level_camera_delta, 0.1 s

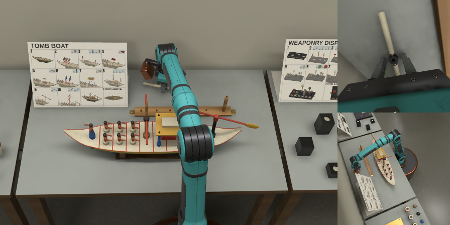R 57 1681 1384, 0 100 0, -21 0 -98, 43. Camera 1696, 4 81 59, 100 -5 0

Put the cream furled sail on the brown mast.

R500500500500500500460
